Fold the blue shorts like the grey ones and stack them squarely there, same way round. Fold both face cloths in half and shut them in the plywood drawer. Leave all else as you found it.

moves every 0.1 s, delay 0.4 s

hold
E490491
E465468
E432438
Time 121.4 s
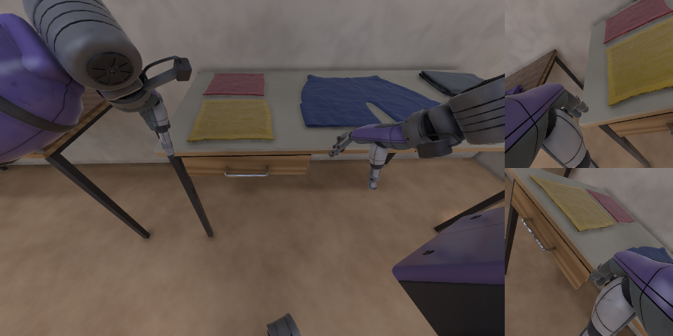C547 R560574317500600500459500591096t515488623i521606624m504606625r487607622e596470254 L452559327500600500541500409096t515512623i521394624m504394625r488393622e405530257 E475547

E404412
E393402
E403411
E433439
hold
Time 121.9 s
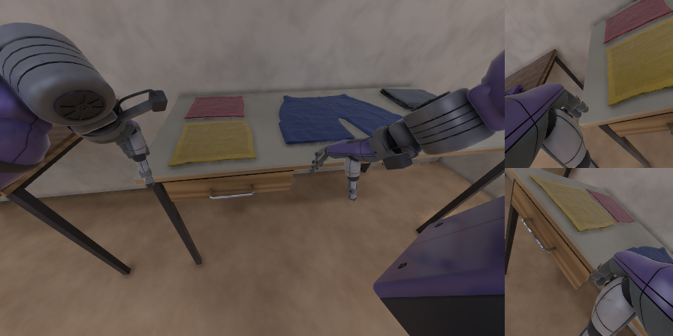C539 R545577324500600500445500583096t515488623i521606624m504606625r487607622e591473268 L437562317500600500555500417096t515512623i521394624m504394625r488393622e402533241 E466539

hold
hold
hold
hold
hold
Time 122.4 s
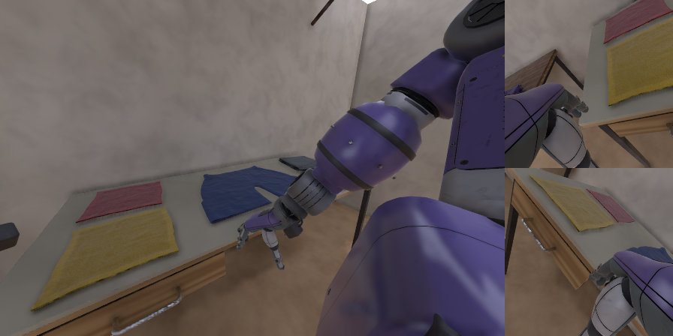C518 R504586333500600500417500555096t515488623i521606624m504606625r487607622e568482299 L407571283500600500583500445096t515512623i521394624m504394625r488393622e404542200 E443518

hold
R500497500 L500497500e501503501
R500491500e503493500 L500491500e503505503
R500484500e505488500 L501484500e505502505
R500479500e504482499 L501478500e507497505
R500474500e500475495 L500472500500500501500e507493506
R500474500e499475495 L499473500e507491505
R500477500e501478498 L500478500e506489503
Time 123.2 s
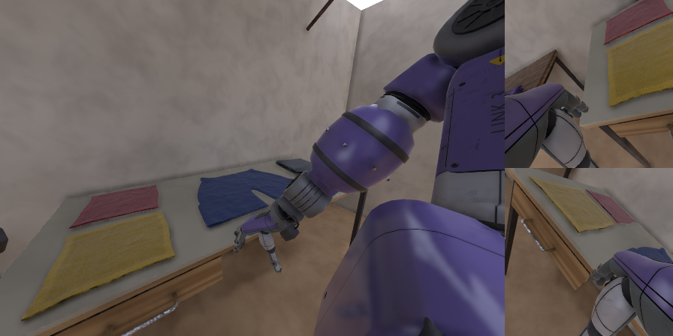C518 R502586333500600500416500555096t515488623i521606624m504606625r487607622e567482299 L406571283500600500584500446096t515512623i521394624m504394625r488393622e405544200 E443517

R500479500500500501500e502480500 L500480500e506487502
R500479500e502480500 L500479500e506487502
R500479500e501480500 L500479500e505487503
R500479500e500479499 L500479500e505486503
R500479500e500480499 L500479500e505486503
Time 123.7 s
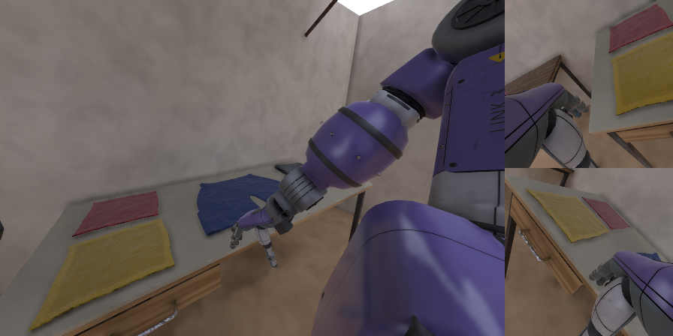C517 R500584335500600500416500554096t515488623i521606624m504606625r487607622e565481299 L404568284499600500584501446096t515512623i521394624m504394625r488393622e406551204 E443517

R500480500e501481500 L500480500e505487503
R500480500e501480500 L500480500e506487503
R500480500e501481501 L500481500e506487503
R500479500e501479500 L500479500e507488504
R500481500e503482503 L500481501e508489504
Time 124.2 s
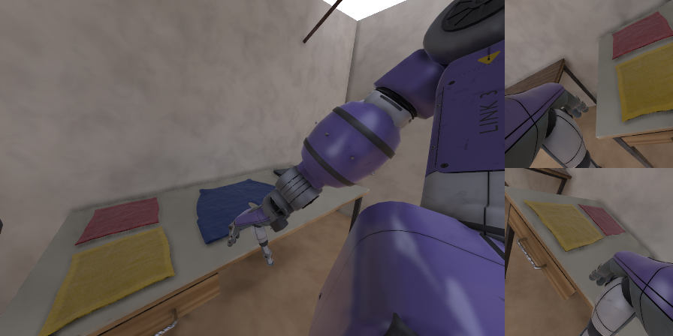C517 R498584336499600500416499555096t515488623i521606624m504606625r487607622e564481300 L402568285499600500584501446096t515512623i521394624m504394625r488393622e407554207 E443517

R500486500500500499500e507488509 L500487501e508493503
R500493500e506495508 L500494500500500499500e507500503
Re503500504 L500500500e505505503
hold
hold
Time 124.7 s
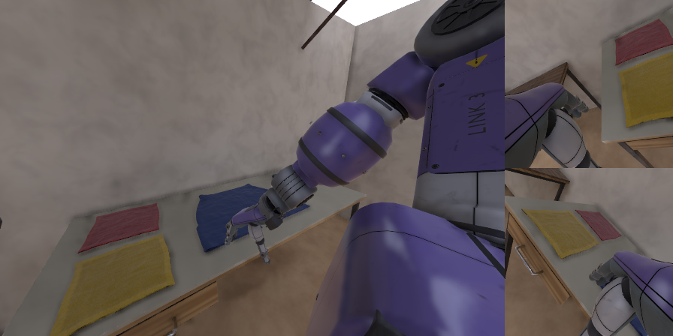C517 R496584337499600500416499554096t515488623i521606624m504606625r487607622e562482302 L400568287499600500584501445096t515512623i521394624m504394625r488393622e408559210 E443517

hold
hold
hold
B501498499
B502495498
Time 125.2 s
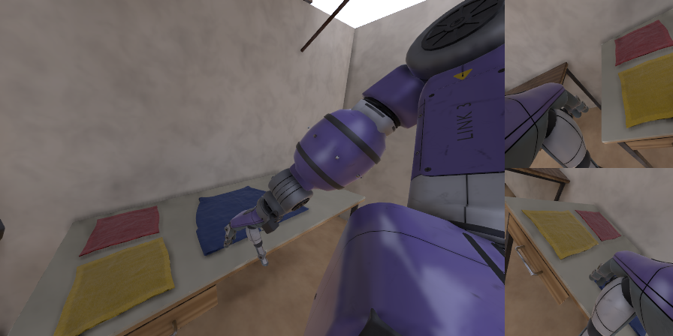C517 R495586338500600500416500554096t515488623i521606624m504606625r487607622e563485304 L399571287500600500584500445096t515512623i521394624m504394625r488393622e409563211 E443517

R500500501 B504492497
B505490496
B506488495
B507486495
B509484494
B510482493
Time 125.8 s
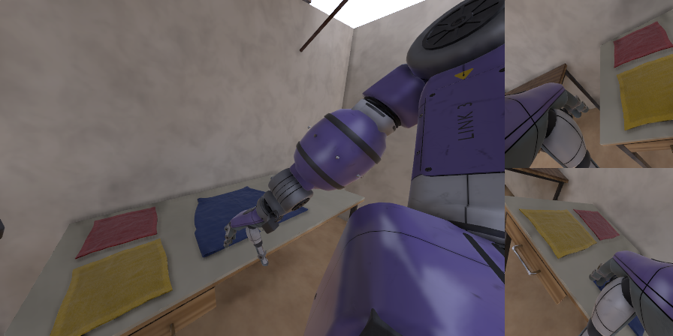C517 R495586338500600500416500554096t515488623i521606624m504606625r487607622e563485304 L399571287500600500584500445096t515512623i521394624m504394625r488393622e409563211 E443517

B511479492
L500500500 B511477491
B512475490
B514473489
B515471488
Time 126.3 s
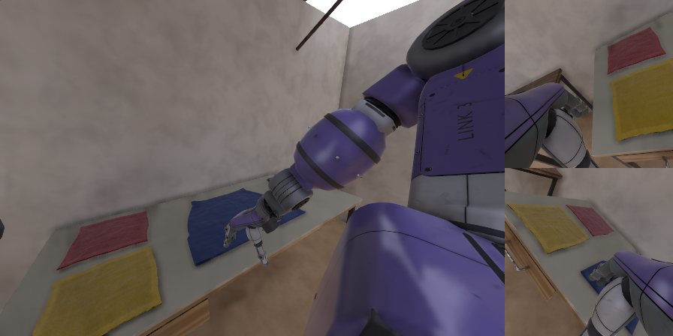C517 R495586338500600500416500554096t515488623i521606624m504606625r487607622e563485303 L399571287500600500584500445096t515512623i521394624m504394625r488393622e409563210 E443517

B515469488
B516468487
B517467487
B518465486
B518463486
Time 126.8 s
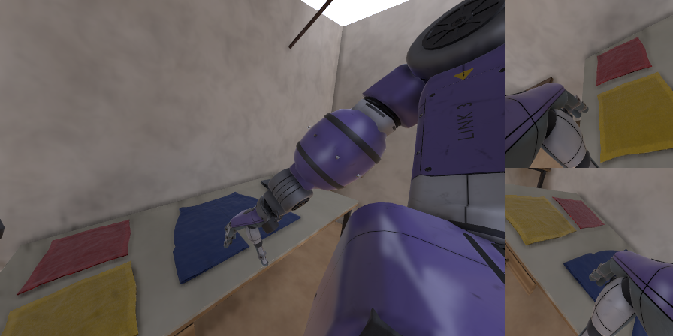C517 R495586338500600500416500554096t515488623i521606624m504606625r487607622e563485303 L399571287500600500584500445096t515512623i521394624m504394625r488393622e409563209 E443517

B518463486
B519462485
B520460484
B520460484
B521458484
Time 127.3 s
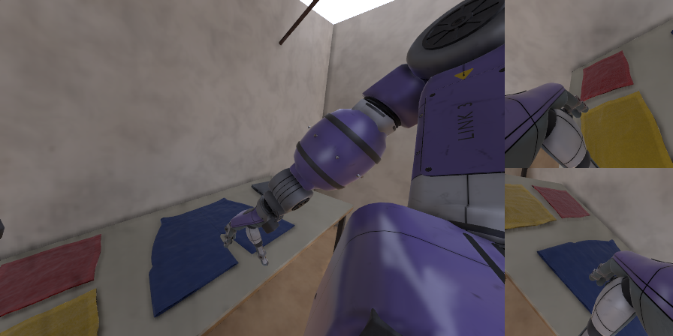C518 R495586338500600500416500554096t515488623i521606624m504606625r487607622e563485302 L399571287500600500584500445096t515512623i521394624m504394625r488393622e409563208 E443517

B521459484
B521458483
B521458483
B521457483
B521458484
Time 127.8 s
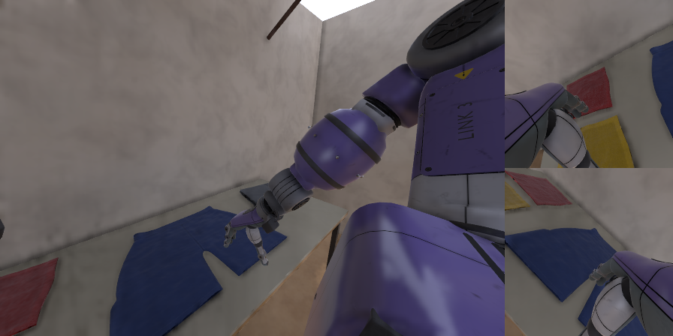C517 R495586338500600500416500554096t515488623i521606624m504606625r487607622e563485302 L399571287500600500584500445096t515512623i521394624m504394625r488393622e409563208 E443517

B521457484
B521457483
B521458483
B521459484
B521459484
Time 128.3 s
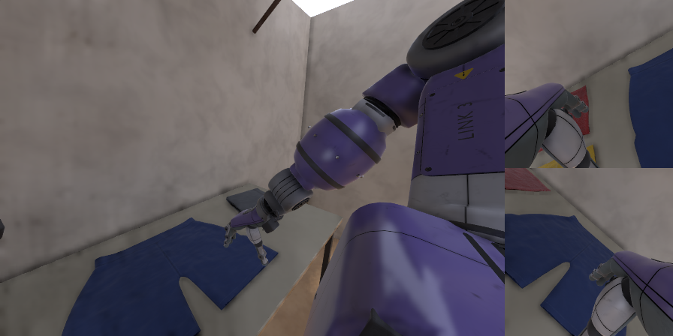C518 R495586338500600500416500554096t515488623i521606624m504606625r487607622e563485302 L399571287500600500584500445096t515512623i521394624m504394625r488393622e409563208 E443517

B520460484
B520460484
B519462485
B518463486
B517465486
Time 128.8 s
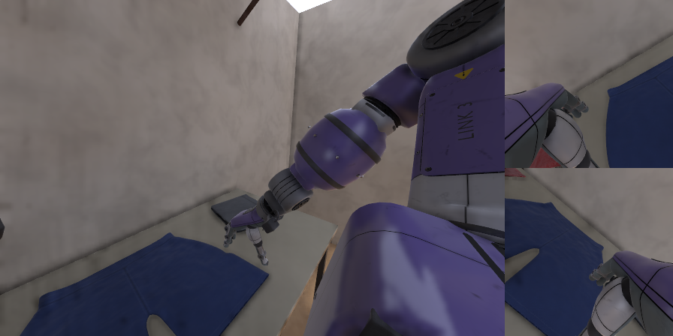C517 R495586338500600500416500554096t515488623i521606624m504606625r487607622e563485302 L399571287500600500584500445096t515512623i521394624m504394625r488393622e409563208 E443517

B517465486
B517467487
B516469488
B515471489
B514472489
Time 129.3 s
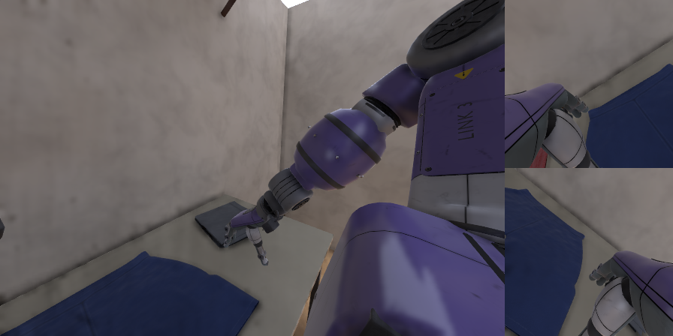C517 R495586338500600500416500554096t515488623i521606624m504606625r487607622e563485303 L399571287500600500584500445096t515512623i521394624m504394625r488393622e409563209 E443517

B513474490
B512476490
B511479491
B510481492
B509482494
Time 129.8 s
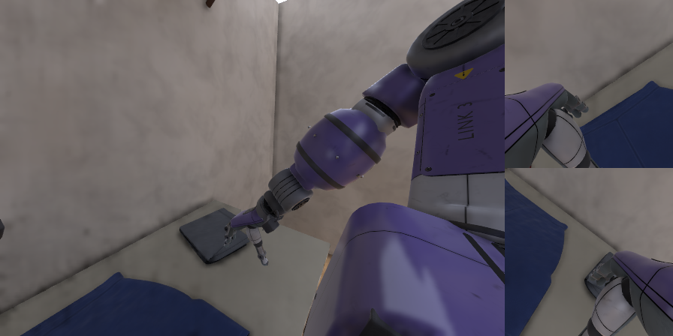C517 R495586338500600500416500554096t515488623i521606624m504606625r487607622e563485303 L399571287500600500584500445096t515512623i521394624m504394625r488393622e409563209 E443517

B508484494
B507487495
B505490496
B504492497
B503494498
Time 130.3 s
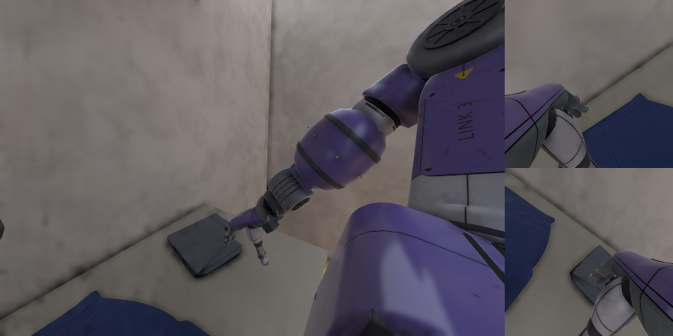C518 R495586338500600500416500554096t515488623i521606624m504606625r487607622e563485303 L399571287500600500584500445096t515512623i521394624m504394625r488393622e409563210 E443517

B502497498
hold
hold
hold
hold
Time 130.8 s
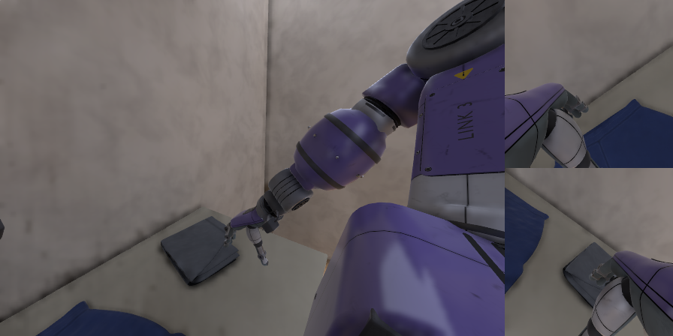C518 R495586338500600500416500554096t515488623i521606624m504606625r487607622e563485304 L399571287500600500584500445096t515512623i521394624m504394625r488393622e409563211 E443517

hold
E506504
E526520
E558545
E591572
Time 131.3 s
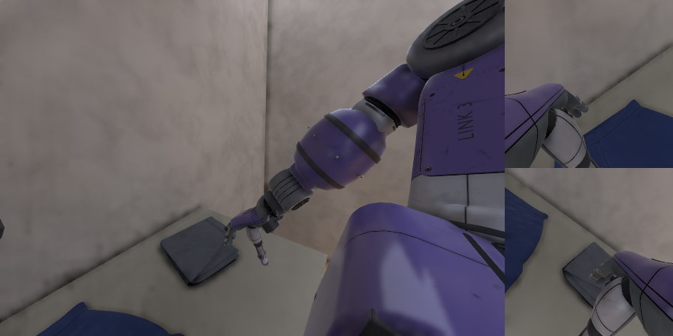C518 R495586338500600500416500554096t515488623i521606624m504606625r487607622e563485304 L399571287500600500584500445096t515512623i521394624m504394625r488393622e409563211 E443517

E615590
E620594
E605583
E575559
hold
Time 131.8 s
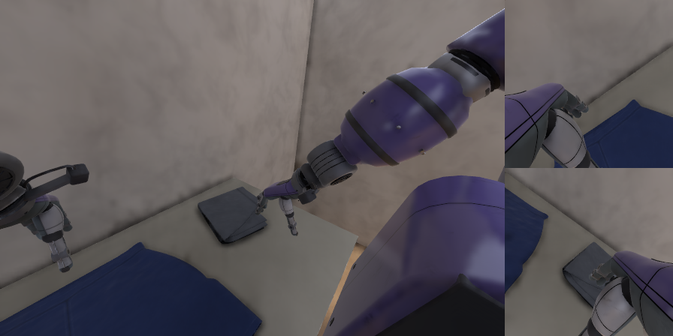C528 R523581336500600500432500573096t515488623i521606624m504606625r487607622e581480287 L417566310500600500568500427096t515512623i521394624m504394625r488393622e408558234 E457528

hold
hold
hold
hold
hold
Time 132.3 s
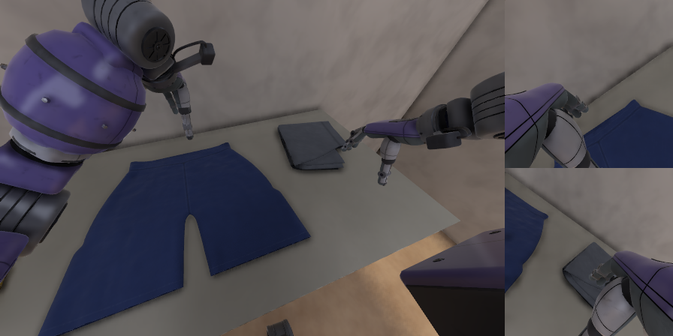C548 R568573318500600500470500595096t515488623i521606624m504606625r487607622e599472248 L462558341500600500530500405096t515512623i521394624m504394625r488393622e421550275 E482548

hold
B500501496
B502505484
B504509467
B506513451
B507516439
B508519431
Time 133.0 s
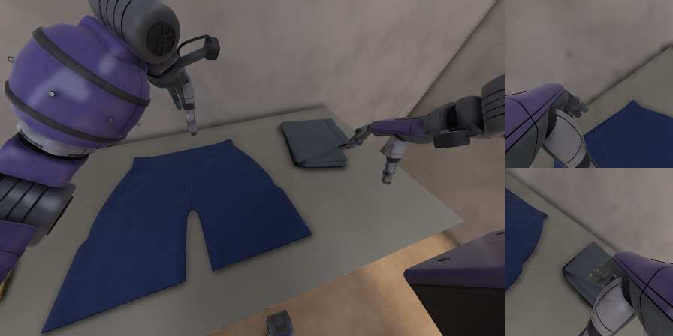C549 R569573317500600500471500596096t515488623i521606624m504606625r487607622e599472248 L463558341500600500529500404096t515512623i521394624m504394625r487393622e421550276 E483549

B509520427
B510520426
B509518431
B508516438
B506513450
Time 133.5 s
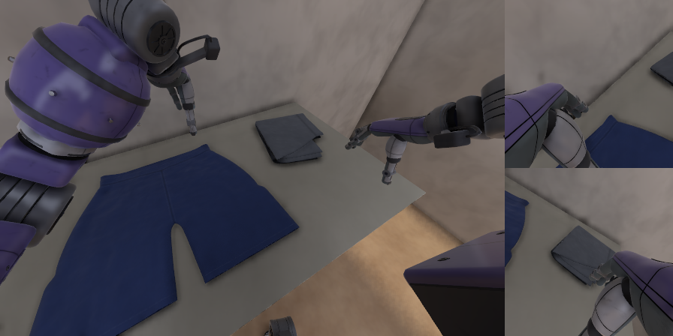C549 R569573317500600500471500596096t515488623i521606624m504606625r487607622e599472250 L463558341500600500529500404096t515512623i521394624m504394625r488393622e421550274 E483549

B504509465
B502505481
hold
hold
hold
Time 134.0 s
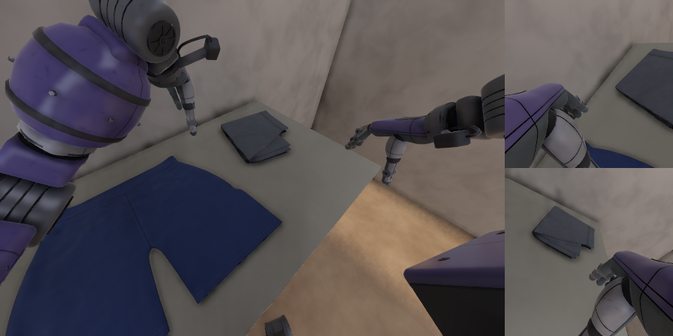C549 R569573317500600500471500596096t515488623i521606624m504606625r487607622e599472249 L463558341500600500529500404096t515512623i521394624m504394625r488393622e421550275 E483549

hold
R499500500500499500500 L499501500m500501500r500501500
R495502499500495500500t500506501i500494501m500494500r500494500 L496504501500499500500t500494501i500506501m500506500r500506500
R491505497500491500500t500511501i500489501m500488500r500488500 L493507502t500489501i500511501m500512500r500512500
R489506497500489500500t500512501i500488501m500488500r500488500 L491509503500498500500t500488501i500512501m500512500r500512500
R488506497500488500500t500513500i500488500m500488500r500488500 L491510504t500487500i500512500m500512500r500512500
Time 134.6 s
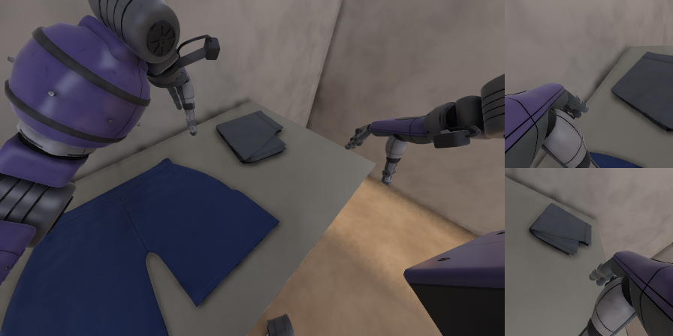C549 R569573317500600500471500596096t515488623i521606624m504606625r487607622e599472247 L463558341500600500529500404096t515512623i521394624m504394625r488393622e421550276 E483549

R488506497500487500500t500512500i500489500m500488500r500488500 L491510504500498500500t500488500i500511500m500512500r500512500
R488507496500487500500t500512500i500489500m500488500r500488500 L490509503t500488500i500511500m500512500r500512500
R487507496500487500500t500506500i500494500r500493500 L490509503500498500500t500499500i500501500m500504500r500505500
R487507496500487500500t500511500i500495500m500498500r500496500 L490510503500498500500t500489500i500505500m500502500r500504500
R487506497500487500500t500499500i500498500m500498500 L490511504500498500500t500499500i500502500m500502500
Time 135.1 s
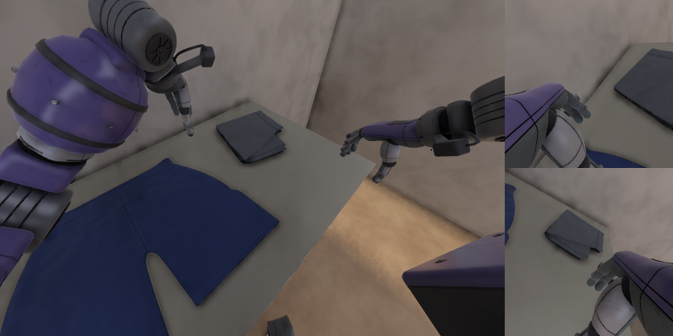C549 R565575316500600500457500590075t515502624i521591626m504593625r488593622e599472250 L459561342500600500531500405075t515498624i521409626m504408625r488408622e420552275 E483549

R487506497500487501500t500503500i500496500m500496500r500497500 L490510504500498500500t500497500i500505500m500505500r500504500
R487507496500486501500t501513498i500491499m500494499r500497500 L489510504500498500500t500497500m500502500
R486507496500486500500t500501500i500498500m500498500r500498500 L489511503500498500500t501479496i500511498m500505499
R486508496500486500500t500498500 L489512503500498500500t500499500i500502500m500502500
R485508496500485500500 L489512504500498500500
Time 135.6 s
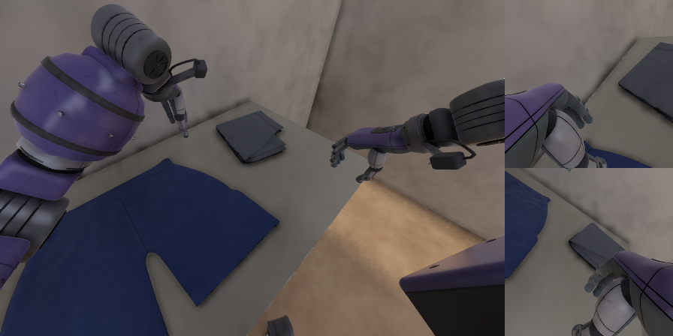C549 R558578314500600500437500578050t515516625i521580626m504581625r488581622e599474256 L454566344500600500534500406052t515485625i521419626m504418625r488419622e418555273 E483549

R486507496500485500500 L488511504500498500500t499510501
R485507496500485500500 L488511504500498500500
R485508496500484500500 L488512504501498500500t500501500
R485508496500484500500 L489512504500498500500
R485508496500484500500 L488512504500498500500
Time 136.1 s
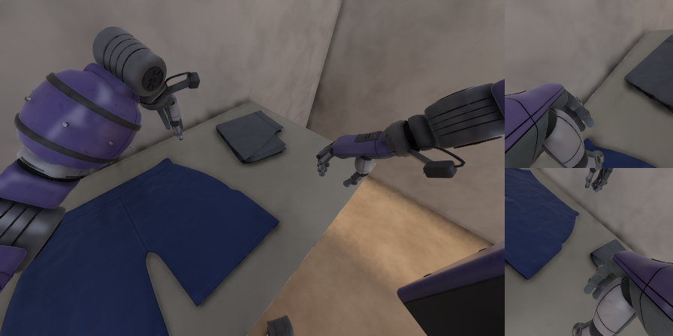C549 R551582312500600500420500559046t515517624i521577626m504578625r488578622e597475264 L449572346500600500537500407042t515480624i521424625m504423625r488422622e416557270 E483549

R484508496500484500500 L487512504500498500500
R484508496500485500500 L487512504500498500500
R484508495499485500500 L488512505500497500500
R485508496499484501500 L488512505
R485508496500484501500 L488513504500498500500
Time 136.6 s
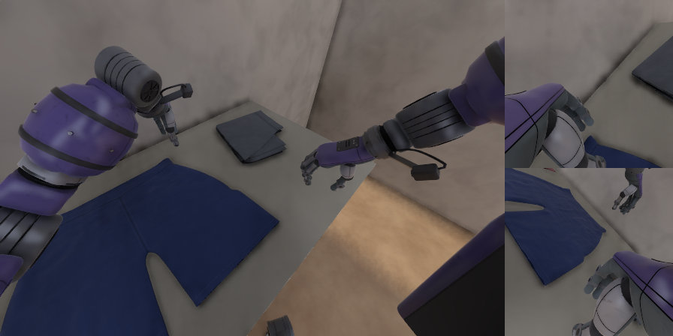C549 R543586310500600500406500534046t515516624i521577626m504578625r488578622e593477273 L443578348500600500541500409046t515484624i521423626m504423625r488422622e414560268 E483549

R485507496500485500500e493509515 L488512504500498500500
R485507495500485500500e494510514 L489511504501497500500
R485508496500485500500e493510515 L489511504
R486508496500485500500e492510515 L488512504500498501500
R486507496500485500500e492510514 L488511504500498500500
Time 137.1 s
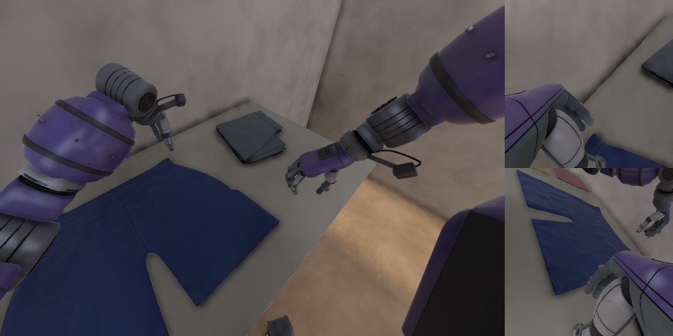C549 R535591308500600500400500506046t515516624i521577626m504578625r488578622e587480283 L436584351501600500544499410046t515484624i521423626m504423625r488422622e413562266 E483549

R486507496500486500500e492510513 L489511503500498500500
R486507496500486501500e492511513 L490511503500498500500
R487506497500486501500e492511512 L490511503500498500500
R487507497500486500500e492511512 L490510504500498500500
R487507497500487500500e492511512 L490509504500498500500
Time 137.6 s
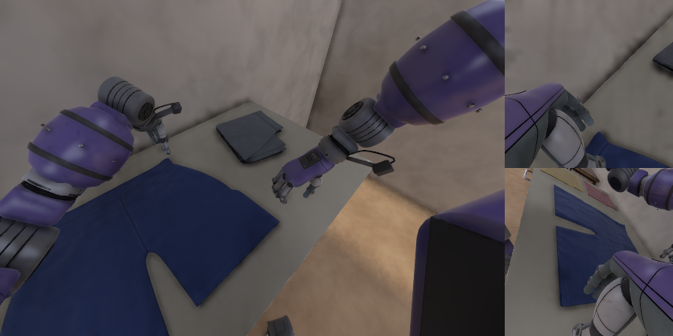C549 R527595306500600500402500479046t515516624i521577626m504578625r488578622e583485291 L430590353500600500548500412046t515484624i521423626m504423625r488422622e412563265 E483549

R488506496500488500500e492511511 L490509504
R488506496500488500500e492510510 L491510503500498500500
R488506496500488500500e492512510 L490510502
R488506497500488501500e492512510 L491509503501498500500
R488506497500488501500e492513510 L490509503
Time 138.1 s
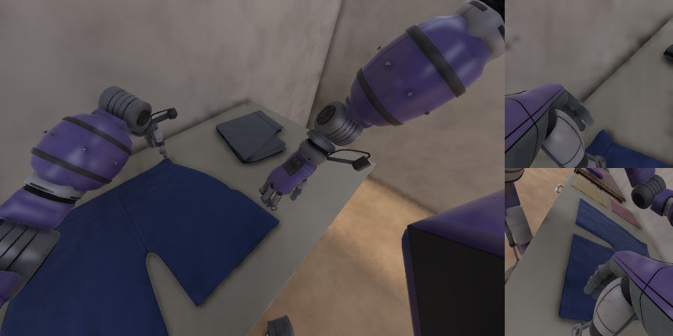C549 R520598304500600500411500455046t515516624i521577626m504578625r488578622e578491297 L425596355500600500551500414046t515484624i521423626m504423625r488422622e412564264 E483549

R489506497500489500500e492512509 L492509503500499500500
R493503499500493500500e496508505 L495506502
hold
R500500500
hold
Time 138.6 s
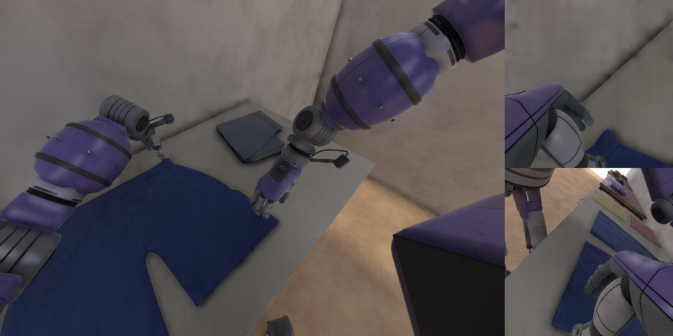C549 R514601302500600500423500437046t515516624i521577626m504578625r488578622e573497303 L420601356500600500553500415046t515484624i521423626m504423625r488422622e412565263 E483549

E502500
E519503
E549508
E583513
E609517
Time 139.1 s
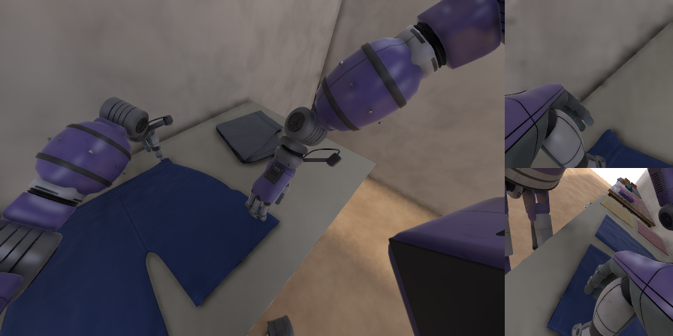C549 R512602302500600500427500432046t515516624i521577626m504578625r488578622e572499304 L419602357500600500554500416046t515484624i521423626m504423625r488422622e412565264 E483549

E617518
E604516
E573511
hold
hold
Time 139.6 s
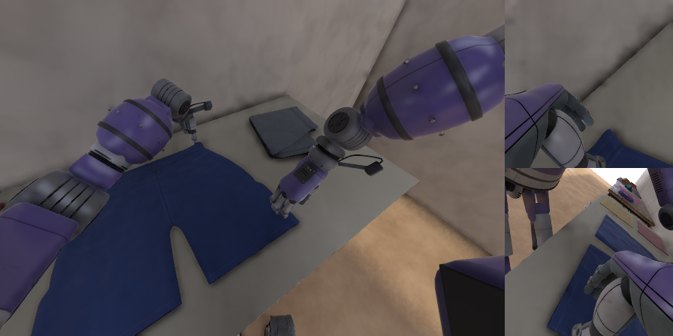C551 R531601297500600500411500454046t515516624i521577626m504578625r488578622e590498282 L456601374500600500529500404046t515484624i521423626m504423625r488422622e425564286 E498551

hold
hold
hold
hold
hold
